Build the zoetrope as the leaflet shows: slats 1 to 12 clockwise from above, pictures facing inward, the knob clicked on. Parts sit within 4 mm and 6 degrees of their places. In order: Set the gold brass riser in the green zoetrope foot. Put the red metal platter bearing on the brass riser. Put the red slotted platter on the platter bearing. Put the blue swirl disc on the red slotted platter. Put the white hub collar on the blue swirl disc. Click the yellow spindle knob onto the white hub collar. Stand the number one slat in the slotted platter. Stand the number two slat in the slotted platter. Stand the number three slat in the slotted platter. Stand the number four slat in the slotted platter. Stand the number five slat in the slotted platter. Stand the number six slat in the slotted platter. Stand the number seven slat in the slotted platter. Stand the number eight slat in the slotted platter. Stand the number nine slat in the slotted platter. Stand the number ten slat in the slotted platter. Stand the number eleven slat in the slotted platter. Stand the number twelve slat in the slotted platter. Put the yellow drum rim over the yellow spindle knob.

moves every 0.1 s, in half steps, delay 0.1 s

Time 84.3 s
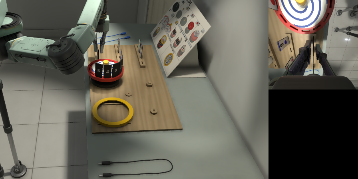C538 R478682551500600500401500487013e458640466

R500524500
hold
hold
hold
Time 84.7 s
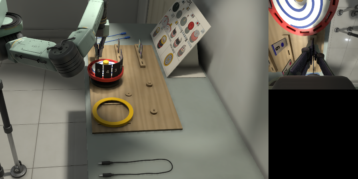C538 R478686551500600500401500487002e458643465

hold
R500496500
R499474498500502500500
R500448494500510500500
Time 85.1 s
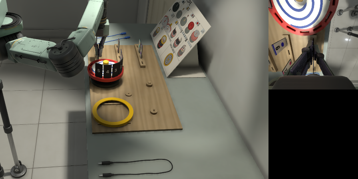C538 R478684551500600500401500487002e458642465

R499426485500528500500
R498418475500548500500
R498428467500568500500
R495448460500580500500
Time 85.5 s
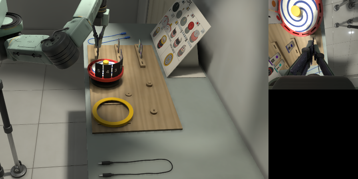C538 R477669547501600500402500519002e451631463

R496468455501586502500
R496480455501588502500
R496486457498588501500e456480475
R496488457498588501500e463490476
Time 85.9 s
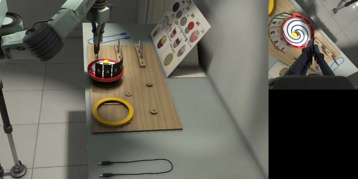C538 R476664539500600500426500568002e442625459

R496490455500590500500e460494475
R496490455500588500500e463496476
R496490455498588501500e460490480
R496490457498588501500e464496480
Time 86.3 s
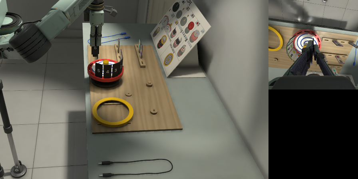C538 R475661528500600500489500599002e432623452

R496490457500590500500e468504479
R496490457500588500500e472510478
R496490457500586500500e477514480
R495490460500580500500e475510483
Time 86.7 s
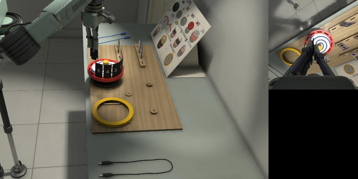C538 R475659519500600500551500586002e425624448

R498492467498566501500e481506487
R498494475498548501500
R500498487500526500500
R499500496500510500500
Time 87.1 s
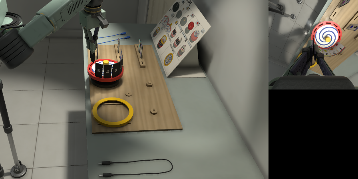C538 R474658514500600500578500563002e422625446

hold
hold
R500520500
R500542500
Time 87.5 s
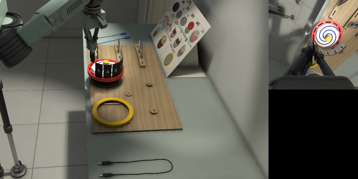C538 R474659514500600500579500562002e421625446

R500558500
R501560502
R500550500
R500534500
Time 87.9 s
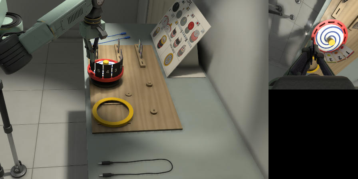C538 R474670514500600500579500562002e421628444

R500524500
R498522501
hold
R500504500
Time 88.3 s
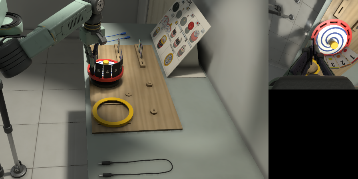C538 R474675514500600500579500562002e421631443

hold
hold
hold
R500500500500500500510
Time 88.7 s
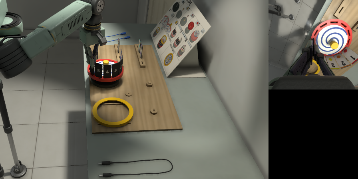C538 R474675514500600500579500562002e421631443

R500500500500500500507
hold
hold
R500496500500500500509
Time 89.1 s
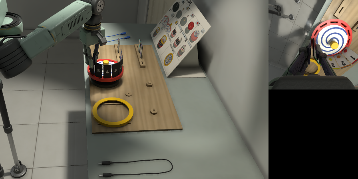C538 R474675514500600500579500562013e421631443

R500476500
R501458502500498500500e504488507
R504458507500494500500
R511472515500484500500
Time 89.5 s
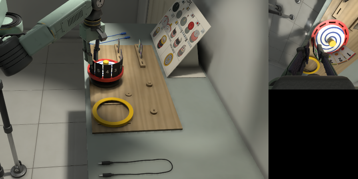C538 R474668515500600500577500563022e422629444

R525488532500466500500
R538498551500446500500
R552504567500428500500
R559508577500416500500
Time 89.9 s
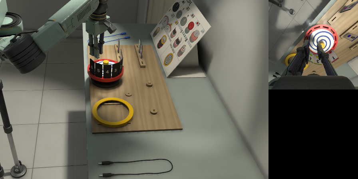C538 R482667524500600500550500587022e435630450

R561512583500412500500
R561514583500412500500
R564514584500410500500e577510574
R564514584501410497500e565504576
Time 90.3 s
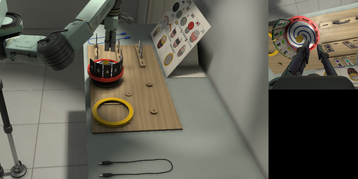C538 R495670541499600499488500599022e455634465

R563514582501410497500e561512577
R563516582501410497500
R563518582501410497500e550512582
R564516584501410497500e541500586
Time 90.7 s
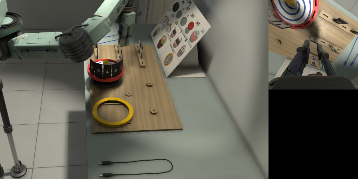C538 R507673559499600499431500572022e467637483

R563514582501412497500e535502587
R563514582501412497500
R561516577502416499500
R554514569501424497500
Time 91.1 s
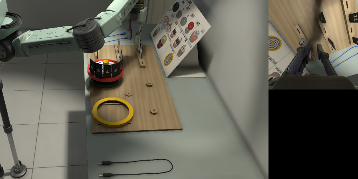C538 R520676576499600499402499518022e474639502

R540510552501442497500
R526506534501462497500
R516502516501482497500
hold
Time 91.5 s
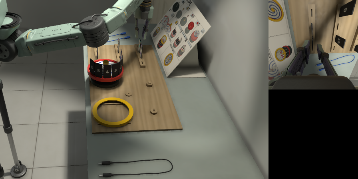C538 R526677584499600499401499487022e476641513

hold
R500502500502500499491
R499518498
R499536496500500500500
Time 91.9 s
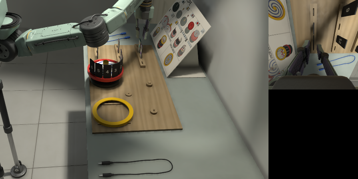C538 R526679584500600500401500487015e476641512

R501544496
R501540497500500500487
R500524500
hold
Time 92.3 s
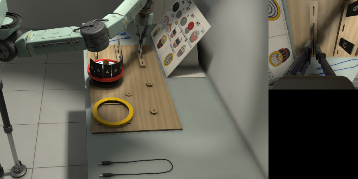C538 R526686583500600500401500487003e477645510

hold
hold
hold
R500496500
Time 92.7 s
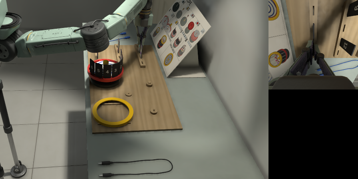C538 R526686583500600500401500487002e477645510

R499474498500502500500
R497446497500506500500
R487418487500518500500
R478406478500534500500
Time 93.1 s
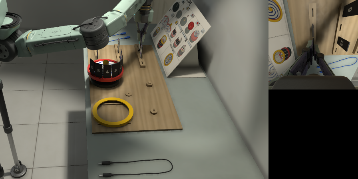C538 R526679583500600500400500490002e477642510

R467422463500554500500
R457446451500572500500
R450472443499582503500
R447486442499586503500
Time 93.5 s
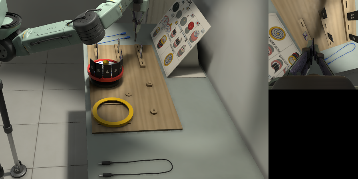C538 R517664573501600500408501540002e471632500

R445494440501588502500
R444494438501590502500
R444492438501590502500
R444494438501590502500
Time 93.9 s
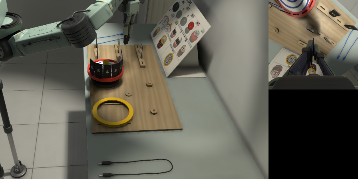C538 R505662560501600500450500586002e463626484

R444494438501590502500e447474433
R444494438501590502500e458496436
R445492440501590502500e455498439
R446494438499592503500e453502440
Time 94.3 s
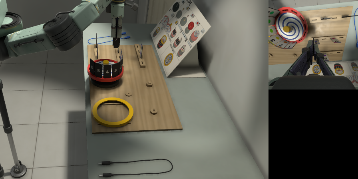C538 R494661548501600500511499599002e452623470

R444494438499592503500e448498443
R445494440501590502500e436488445
R444492438501590502500e436494445
R446492438501590502500e433498448
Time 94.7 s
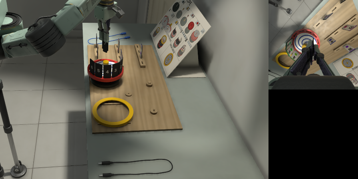C538 R482659535501600500569499572002e440622459

R449494441501586502500e426490455
R450494445499580503500e438502459
R461494458499564503500e458510468
R474498471501544502500e476516478
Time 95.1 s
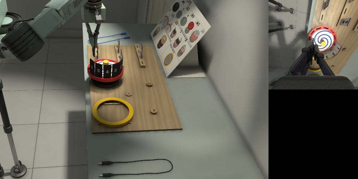C538 R473658525501600500596499529002e429621452

R487500485501524502500e488508489
Re498506494
R499500498
hold
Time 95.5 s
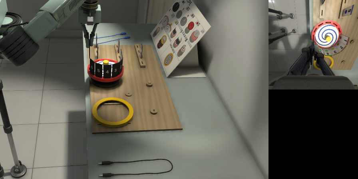C538 R470658522500600500599500514002e426624448

R500502500
R501518502
R501538502500502500500
R501554502
R498560501
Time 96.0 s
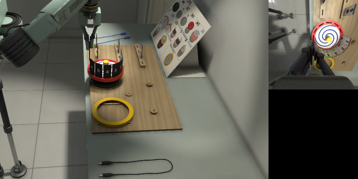C538 R471663522500600500599500513002e426626447

R500550500
R500536500
R500526500
R500524500
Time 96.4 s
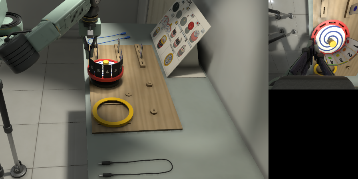C538 R470672522500600500599500513002e426629446

hold
R500504500
hold
hold
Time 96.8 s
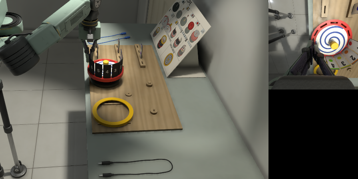C538 R470675523500600500599500513002e426630445

hold
hold
R500500500500500500510
R500500500500500500507
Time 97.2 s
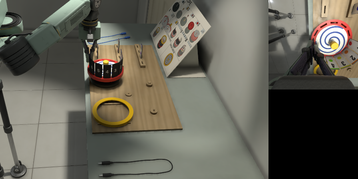C538 R470675522500600500599500513002e426630445

hold
hold
R500486500500500500509e503500503
R500462500e502490506
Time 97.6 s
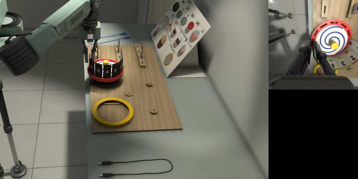C538 R470675522500600500599500513013e426630445

R501450502500496500500e501482510
R500456506500492500500e506484511
R500474519500476500500e523498513
R501488535498452501500e545506521
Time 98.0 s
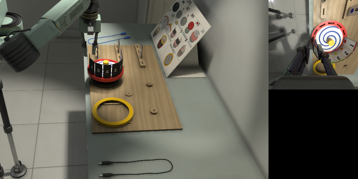C538 R470666523500600500598500517022e428627448

R500500552500430500500e564520529
R501506561500416500500e574528534
R501510567500408500500e581532543
R501512567500408500500e568518547
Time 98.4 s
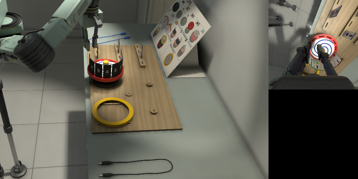C538 R471666534500600500576500565022e443632455

R501514567500408500500e554504548
R502512569500406500500e555506551
R501512567502408499500e555514553
R502514569502406499500e547504554
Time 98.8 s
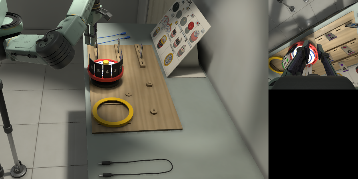C538 R471668549500600499520501598022e455634466

R503516568502406499500e546508556
R501514567500406500500e542506558
R501516567500408500500e536502558
R501514567502408499500e536510560
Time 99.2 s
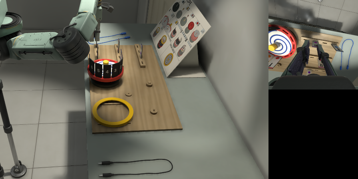C538 R471672563500600499453501589022e464635478

R501514567502408499500e537516562
R503516566502408499500e528504560
R501514567502408499500e526506561
R500514563500412500500e526514561
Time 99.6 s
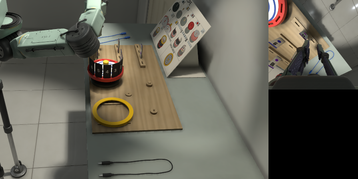C538 R472675577500600500408500540022e470637491

R501512554500422500500e514498550
R502510544502440499500e506490536
R501504527502462499500
hold
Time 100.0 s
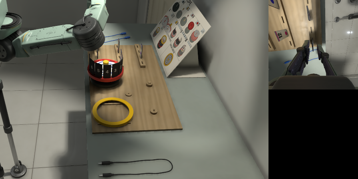C538 R472677588500600500400500490022e473636500

hold
hold
hold
R503518501500500500491
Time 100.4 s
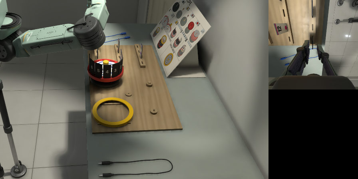C538 R472677588500600500401500487022e473637500

R505536503
R504544501
R502540499500500500485
R500524500
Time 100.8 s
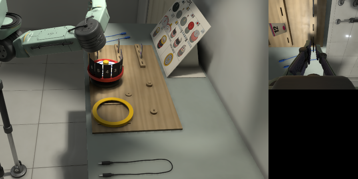C538 R473684589500600500401500487012e474640500

hold
hold
hold
hold
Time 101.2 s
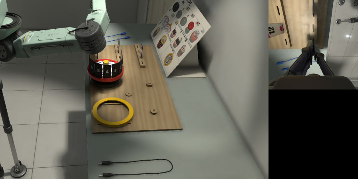C538 R473686589500600500401500487002e474641500

R500496500
R501474497500496500500
R499446492500490500500
R499424477500472500500
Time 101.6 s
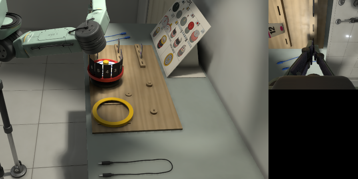C538 R473683588500600500401500485002e473639499

R500416462500452500500
R501428447500430500500e479472463
R500448437498418501500e472468446
R499466433498412501500e472482442
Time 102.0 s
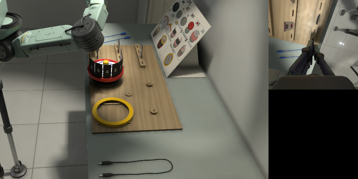C538 R473667580500600500414500449002e469633492

R498480431498410501500e471492438
R498488431500410500500e465490438
R498488431500410500500e467496439
R500488430498408501500e466498442
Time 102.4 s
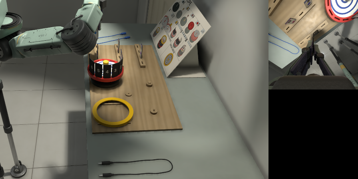C538 R472663565500600501462501408002e463632478

R499490433498410501500e463496445
R499490433498410501500e457492445
R499490433498410501500e455494445
R498490431498410501500e455498447
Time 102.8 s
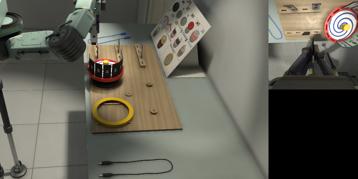C538 R472661551500600500526500403002e454631466

R499490433500412500500e459506452
R500490435500412500500e460508454
R499490439498418501500e471518463
R499492452498436501500e490530476
